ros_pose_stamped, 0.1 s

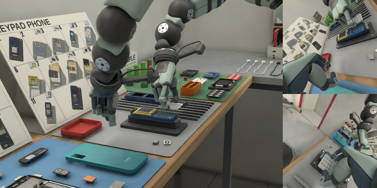R 416 32 49, -22 -2 -98, 0 100 -2, 26, tips 13 13 91, 13 66 91, 5 37 57, -8 34 51. L 494 212 53, 0 -1 -100, -71 71 -1, 10, tips 14 -24 90, 15 -55 91, 5 -36 63, -8 -34 56. Base. Camera 62 909 354, 43 -86 -28, -90 -44 -2
right_pose: {position: {x: 0.4163, y: 0.0320, z: 0.0485}, orientation: {x: -0.001, y: -0.994, z: 0.010, w: 0.108}}
right_gripper: {position: 0.0255}
right_thumb: {thumb_x: 0.0133, thumb_y: 0.0133, thumb_z: 0.0905}
right_index: {index_x: 0.0131, index_y: 0.0660, index_z: 0.0912}
right_middle: {middle_x: 0.0051, middle_y: 0.0368, middle_z: 0.0569}
right_ring: {ring_x: -0.0083, ring_y: 0.0341, ring_z: 0.0509}
left_pose: {position: {x: 0.4936, y: 0.2120, z: 0.0527}, orientation: {x: 0.383, y: -0.924, z: 0.004, w: 0.003}}
left_gripper: {position: 0.0097}
left_thumb: {thumb_x: 0.0141, thumb_y: -0.0235, thumb_z: 0.0903}
left_index: {index_x: 0.0146, index_y: -0.0555, index_z: 0.0915}
left_middle: {middle_x: 0.0051, middle_y: -0.0362, middle_z: 0.0626}
left_ring: {ring_x: -0.0085, ring_y: -0.0338, ring_z: 0.0555}
base: {forward: 0.0000, left: 0.0000, turn_left: 0.000}

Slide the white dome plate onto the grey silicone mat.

right_pose: {position: {x: 0.4085, y: -0.0139, z: 0.0449}, orientation: {x: 0.000, y: -0.994, z: 0.011, w: 0.109}}
right_gripper: {position: 0.0222}
right_thumb: {thumb_x: 0.0131, thumb_y: 0.0155, thumb_z: 0.0899}
right_index: {index_x: 0.0131, index_y: 0.0633, index_z: 0.0906}
right_middle: {middle_x: 0.0051, middle_y: 0.0368, middle_z: 0.0568}
right_ring: {ring_x: -0.0084, ring_y: 0.0342, ring_z: 0.0512}
left_pose: {position: {x: 0.4934, y: 0.2116, z: 0.0529}, orientation: {x: 0.383, y: -0.924, z: 0.004, w: 0.003}}
left_gripper: {position: 0.0095}
left_thumb: {thumb_x: 0.0141, thumb_y: -0.0237, thumb_z: 0.0903}
left_index: {index_x: 0.0147, index_y: -0.0560, index_z: 0.0915}
left_middle: {middle_x: 0.0051, middle_y: -0.0363, middle_z: 0.0627}
left_ring: {ring_x: -0.0084, ring_y: -0.0338, ring_z: 0.0556}
